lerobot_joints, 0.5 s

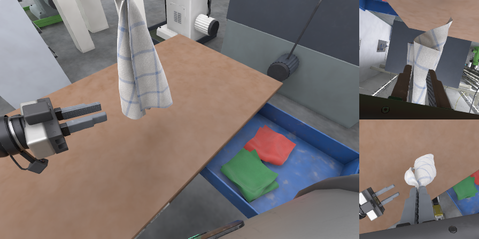R joints 123 18 -87 82 -69 103 -116, 441 -47 1262, 17 0 -99, 5 -100 1, 2. L joints 70 68 -93 124 -25 14 -87, 395 69 1049, 29 -93 -25, 96 29 0, 26. Torso joints 464. Base. Head -19 52. Camera 111 -24 1330, 58 -20 -79, -32 -95 0
{"right_j1.pos": 123.2, "right_j2.pos": 18.2, "right_j3.pos": -87.3, "right_j4.pos": 81.9, "right_j5.pos": -68.9, "right_j6.pos": 102.6, "right_j7.pos": -116.3, "right_grip.pos": 2, "left_j1.pos": 70.4, "left_j2.pos": 67.5, "left_j3.pos": -93.0, "left_j4.pos": 123.8, "left_j5.pos": -24.6, "left_j6.pos": 13.9, "left_j7.pos": -87.3, "left_grip.pos": 24, "t1.pos": 464.3, "forward.pos": 0.0, "left.pos": 0.0, "turn_left.pos": 0.0, "pan.pos": -18.9, "tilt.pos": 52.1}

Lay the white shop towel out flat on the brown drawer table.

{"right_j1.pos": 123.8, "right_j2.pos": 18.4, "right_j3.pos": -88.1, "right_j4.pos": 82.0, "right_j5.pos": -68.3, "right_j6.pos": 101.9, "right_j7.pos": -105.2, "right_grip.pos": 1, "left_j1.pos": 68.6, "left_j2.pos": 64.8, "left_j3.pos": -91.9, "left_j4.pos": 121.1, "left_j5.pos": -24.4, "left_j6.pos": 15.6, "left_j7.pos": -88.7, "left_grip.pos": 24, "t1.pos": 464.3, "forward.pos": 0.0, "left.pos": 0.0, "turn_left.pos": 0.0, "pan.pos": -18.8, "tilt.pos": 52.0}
